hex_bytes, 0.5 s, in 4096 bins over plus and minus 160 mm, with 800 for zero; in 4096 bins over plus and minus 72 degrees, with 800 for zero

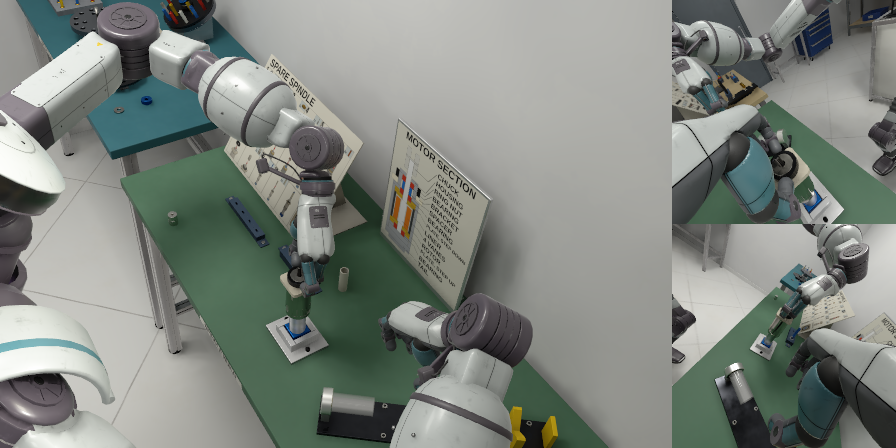R 177 926 611, -1 100 0, -50 -1 86, 41, tips 22 15 146, 22 100 148, 9 54 93. L -3 953 811, -13 99 -7, -28 3 96, 26, tips 25 -27 133, 25 -90 135, 9 -56 78. Base. Camera 1143, 5 70 71, 100 -7 0

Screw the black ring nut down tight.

800800800800800800A7180080080080080080080080080080880C80288C7E3413BDF7FE82E8077FB7DD80780080085B800800800
